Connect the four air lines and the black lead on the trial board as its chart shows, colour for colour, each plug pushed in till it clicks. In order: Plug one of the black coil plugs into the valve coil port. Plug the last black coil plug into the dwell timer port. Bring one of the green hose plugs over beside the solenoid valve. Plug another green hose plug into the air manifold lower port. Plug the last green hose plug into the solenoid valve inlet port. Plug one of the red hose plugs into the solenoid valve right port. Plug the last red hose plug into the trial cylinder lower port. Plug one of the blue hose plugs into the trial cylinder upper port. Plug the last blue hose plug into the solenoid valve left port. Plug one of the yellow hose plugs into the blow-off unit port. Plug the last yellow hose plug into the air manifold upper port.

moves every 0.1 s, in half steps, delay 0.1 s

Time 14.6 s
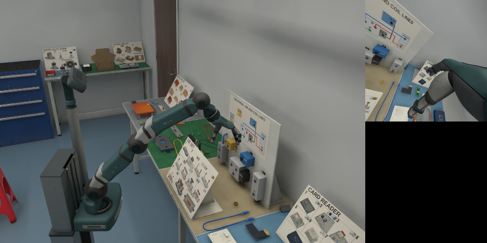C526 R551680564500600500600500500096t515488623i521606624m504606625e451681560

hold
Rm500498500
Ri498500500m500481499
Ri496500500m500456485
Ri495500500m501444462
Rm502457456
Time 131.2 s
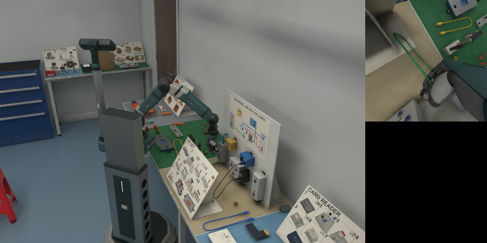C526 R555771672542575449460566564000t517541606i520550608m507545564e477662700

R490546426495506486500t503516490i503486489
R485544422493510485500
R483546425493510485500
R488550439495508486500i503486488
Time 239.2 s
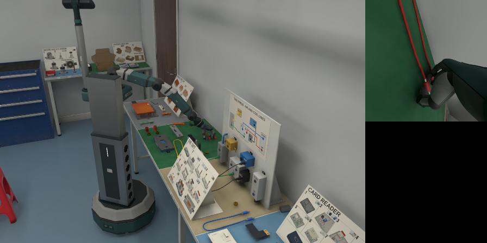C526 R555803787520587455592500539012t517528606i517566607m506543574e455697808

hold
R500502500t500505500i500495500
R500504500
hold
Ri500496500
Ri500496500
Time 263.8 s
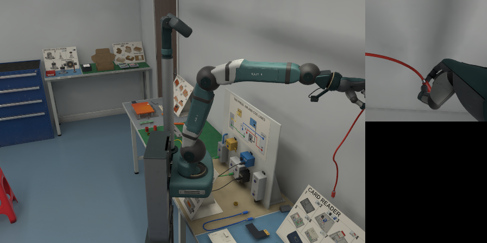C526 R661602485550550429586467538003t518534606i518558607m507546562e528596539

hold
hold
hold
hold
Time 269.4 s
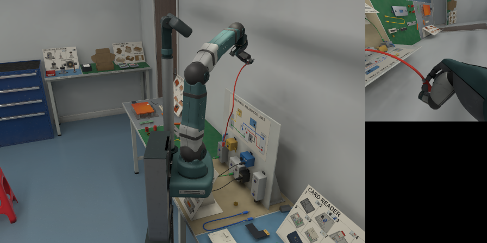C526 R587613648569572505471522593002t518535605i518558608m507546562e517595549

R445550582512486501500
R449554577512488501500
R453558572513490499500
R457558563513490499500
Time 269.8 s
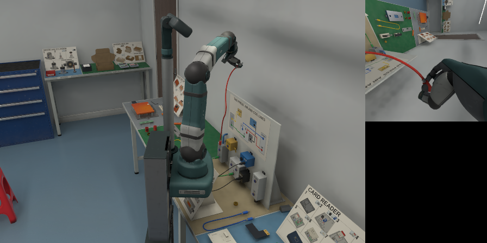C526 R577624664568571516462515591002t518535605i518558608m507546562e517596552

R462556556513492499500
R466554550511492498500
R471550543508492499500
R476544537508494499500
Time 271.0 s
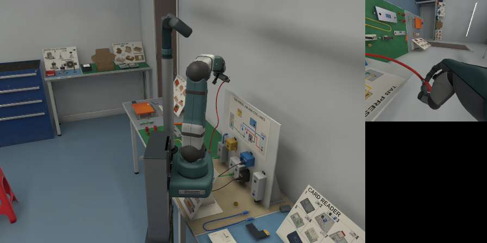C526 R566648684568565533454503588003t519534607i519558607m507546562e519596559

hold
hold
hold
R500498500500500500500
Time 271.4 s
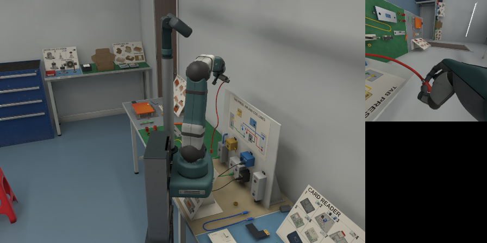C526 R566648683568565533453503588003t519534607i519558607m507546562e519596559

hold
hold
hold
hold
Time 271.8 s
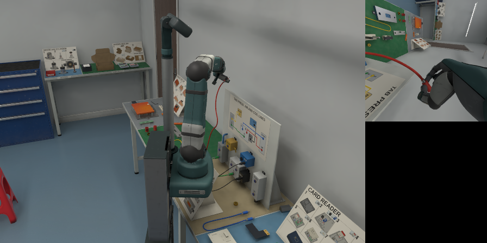C526 R566648684568565533453503588003t519534607i519558607m507546562e519596559

hold
hold
hold
hold
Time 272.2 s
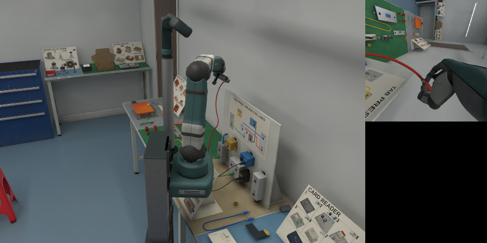C526 R566648684568565533453503588003t519534607i519558607m507546562e519596559

hold
hold
Rt501510495
hold
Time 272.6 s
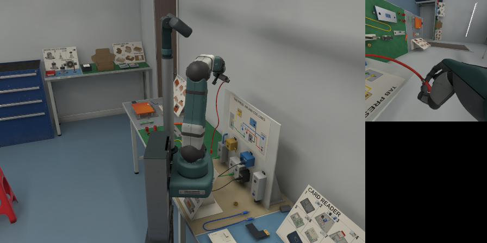C526 R566648684568565533453503588003t519534607i519558607m507546562e519596559

hold
hold
hold
hold
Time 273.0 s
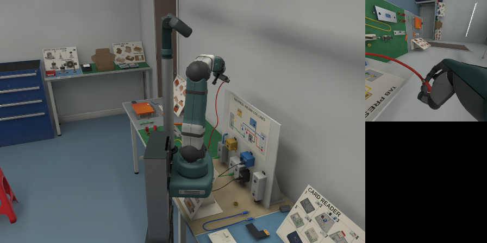C526 R566648684568565533453503588003t519534607i519558607m507546562e519596559

hold
hold
hold
hold
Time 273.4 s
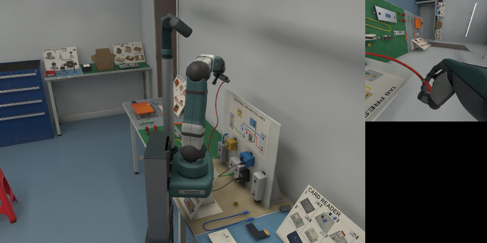C526 R566648684568565533453503588003t519534607i519558607m507546562e519596559

hold
hold
hold
hold
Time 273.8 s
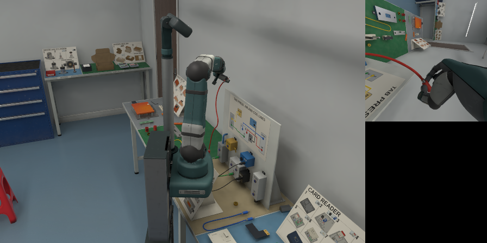C526 R566648684568565533453503588003t519534607i519558607m507546562e519596559

R505512496503498492500
R513528492506494485500
R519544484511494478500
R522556477513494472500
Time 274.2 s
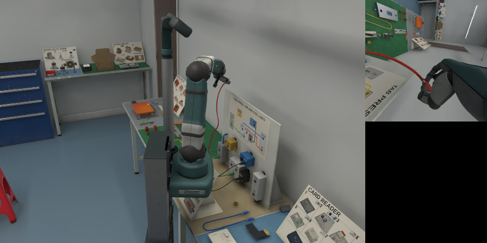C526 R568652683572559537451504587003t519534607i519558607m507546562e518596557

R522570464514494471500
R517578456514496473500t501513493i501489493
R509582454511500485500t501512494i501490494
R502584460507504498500t501514493i502488493
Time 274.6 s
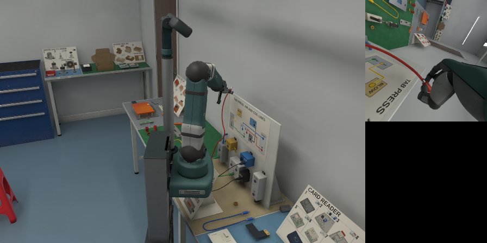C526 R572666675580540545449505586003t518534606i518558607m507546562e519596557

R497584470506506509500t502516491i503486491
R491584481504508518500i503486492
R484586495506506522500
R477584511510504520500t501513493i502488493
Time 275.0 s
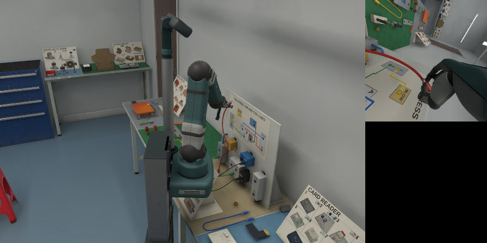C526 R571685670579544543453497588003t518534606i519558607m507546562e522598565

R470580525515500516500t501511495i502490495
R464576536517498515500
R457572538516494512500t501510495i502491495
R454570536513492509500t501511494i502489494
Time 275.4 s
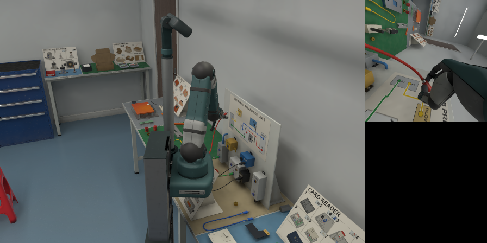C526 R564702676573549548454482587003t518534606i519558607m507546562e526605582

R451570526502490507500t501511495i501490494
R452572515492490504500t501512494i501488493
R456568500477490501500i502489493
R464564488466490500500
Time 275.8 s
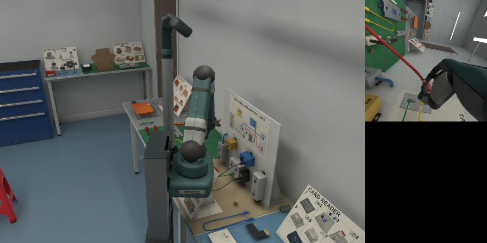C526 R554718680567552552450481584003t518534606i518558607m507546562e526612594

R480560480458492499500t502515492i503487492
R492560477457492498500t502517491i502485490
R503562475456494500500t503519489i503483489
R512564474456496500500t503521487i504481487
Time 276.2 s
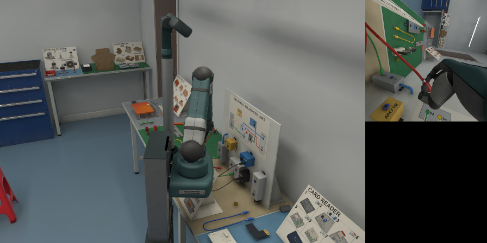C526 R551732676566565539444507583002t518534606i519558607m507546562e526614596

R518564471457496501500t503521487i504480486
R521564468456498503500
R525564466456498505500
R526562462456498505500
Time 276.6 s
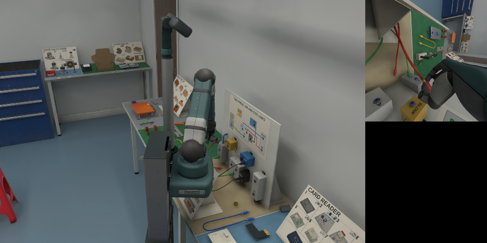C526 R555746668564575517442532575002t518535606i519558607m507546562e530619601

R527558456457500508500
R528554451459502509500
R530552445461508513500
R528546444465516514500
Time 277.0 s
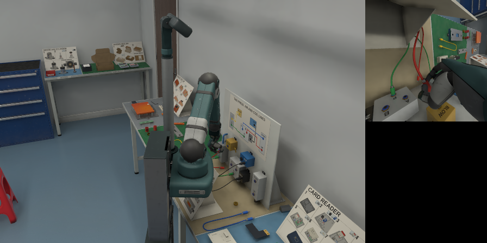C526 R561759658559580493440550562002t519535605i519558607m507546562e536626606

R525536452479528512500t502519489i504481487
R522528464493536510500t502517491i504483489
R519536477501536506500t501513494i503486492
R521548488503528502500t501511495i503488493
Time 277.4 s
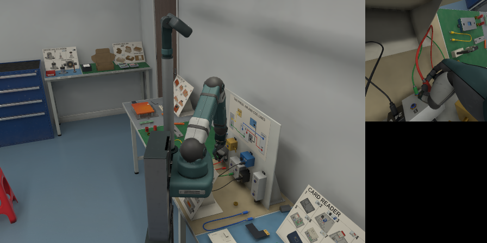C526 R566767648548583471449553568002t519535606i518558607m507546562e542631608

R518548496502516501500t500509496i502490494
R512538501502508501500t501511495i502488493
R504520501
Rt501509495i499490494
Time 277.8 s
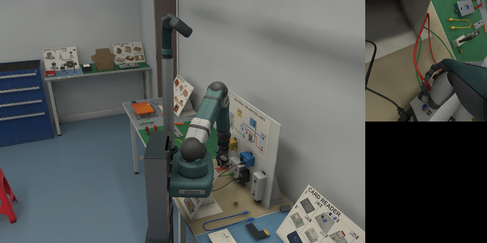C526 R569777647543584466457552574002t518534606i523558607m507546562e545637611

R500500500
Rt502510496
hold
hold
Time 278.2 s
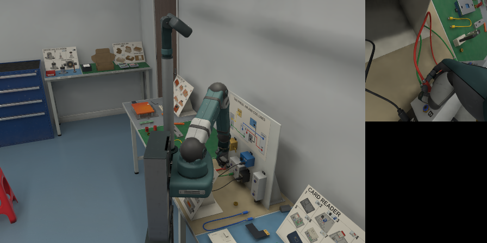C526 R569777647543584467457552574003t518534606i518558607m507546562e545638611

hold
hold
hold
hold
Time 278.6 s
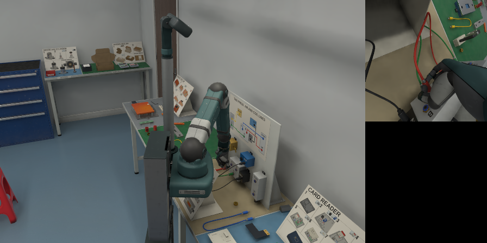C526 R569777647543584467457552574003t518534607i518558607m507546562e545638611

hold
hold
hold
R502486497504496498500
R506470492506490495500
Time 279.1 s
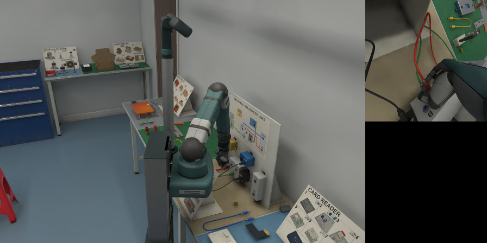C526 R569776647544584468456551574003t518534607i518558607m507546562e545636610

R507454488509486491500t501512494
R507442488511482488500
R502434487512480487500t502514493i503488493
R498432486513480485500t502516491i503486491
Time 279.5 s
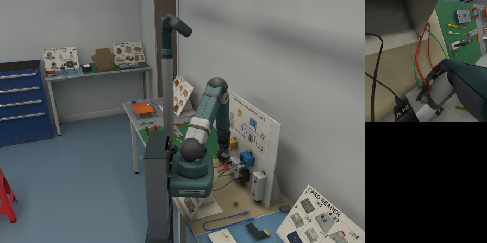C526 R570766645553582479452549572003t518534607i518558607m507546562e544629605

R491430489515482486500t502518489i502484489
R483430493515484486500t502520488i499482487
R475434497515486489500t503521487i502480486
R469438502517488490500
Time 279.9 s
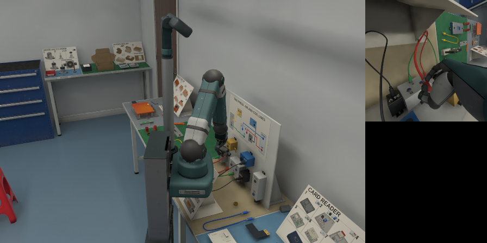C526 R567749644563577498447546571002t518535606i519558607m507546562e536614593

R460444508518490493500
R454452516517492497500
R456474527516498502500
R463498537515504506500t502518490i504482488
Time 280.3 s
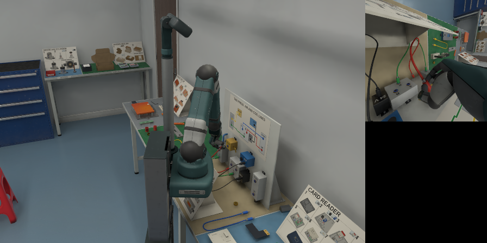C526 R558739648566575511445538574002t519535606i519558607m507546562e529608586

R483528540510508507500
R501554536501510508500t502514493i503485491m500500499
R513564527496510509500t501510495i502489494
R517566520494510508500t501512494i503487493
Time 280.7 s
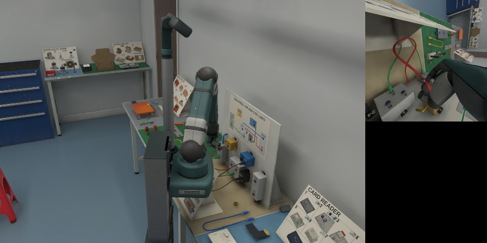C526 R558749655562578508448533579002t519535606i518558607m507546562e531615596

R517568515494510508500t501515492i503485491
R517568510492510507500t502518490i504484489m500500501
R519568504490510507500t502520489i504482488
R521566498487510508500t503521487i505480486
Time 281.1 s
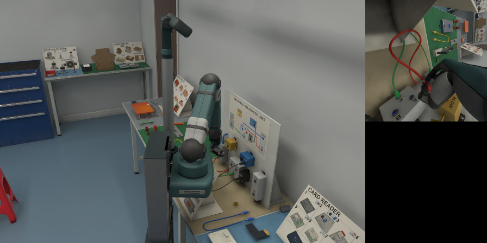C526 R562764657558582498452536580002t519535606i518558607m507546562e537627606

R522562487481510509500
R524556478477510511500
R524544470475508511500t502521488
R522530469476506510500
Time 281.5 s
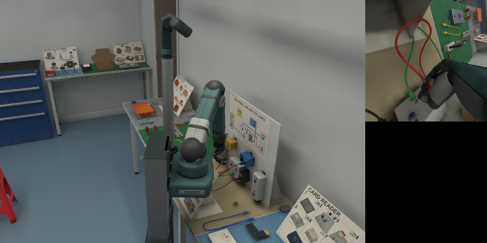C526 R567776652551584481455545577002t519535606i518558607m507546562e543636611

R520520473481504509500
R515514479488504506500t502519489i504481487
R511508488t501515492i503484490m500500499
R504502495497502500500t501511495i503488493m500500498
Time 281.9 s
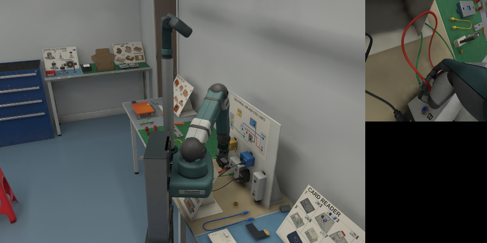C526 R570780647547584471455551574002t518535606i519558607m507546562e546639612

Rt501509496i502490494m500500499
R500498500500500500500
R500500500m500500501
hold
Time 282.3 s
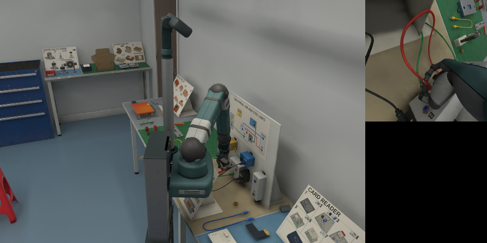C526 R570779647546584470455551573003t517534606i521558607m507546561e546639612

hold
R498500499
hold
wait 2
R496486505504498498500
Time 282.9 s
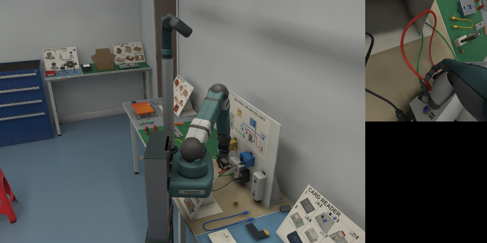C526 R570780647546584471455551573003t518534606i520558607m507546562e546639612

R491472509508498496500
R485456511514496495500
R482444514518494493500
R478430516521494491500
